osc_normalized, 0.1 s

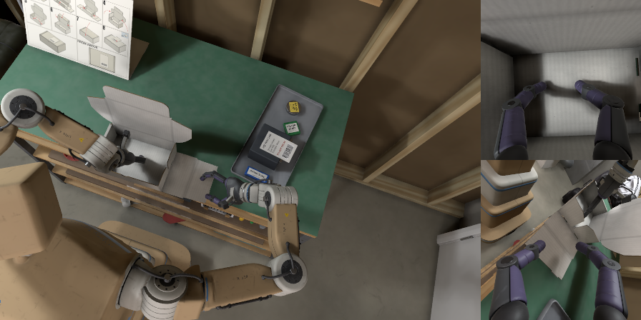R 364 -257 89, -1 82 -58, 58 48 66, 49, tips 0 -34 146, 0 32 147. L 406 37 19, 44 1 -90, 2 -100 -1, 47, tips 0 31 146, 0 -32 147. Base. Camera 39 -371 1230, 37 3 -93, 32 -94 9

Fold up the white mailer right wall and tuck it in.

[-0.020, -0.031, -0.015, -0.032, -0.207, 0.154, 0.21, 0.000, 0.000, 0.000, 0.000, 0.000, 0.000, 0.000, 0.000, 0.000, 0.000, 0.000, 0.000, 0.26, 0.000, 0.000, 0.000, 0.000, 0.000, 0.000, 0.000, 0.000, 0.000]
